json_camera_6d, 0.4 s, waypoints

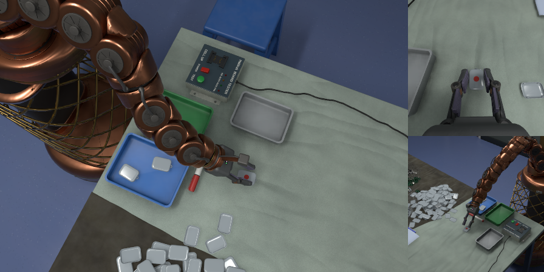R 118 104 869, 72 38 59, -24 92 -31, 33. Camera 910, -1 -31 -95
{"arm": {"position": [0.118, 0.104, 0.869], "rotation": [0.655, -0.080, -0.751, -0.238, 0.922, -0.306], "gripper": 0.033}}

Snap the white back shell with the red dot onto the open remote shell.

{"arm": {"position": [0.118, 0.105, 0.869], "rotation": [0.655, -0.081, -0.752, -0.238, 0.922, -0.306], "gripper": 0.048}}
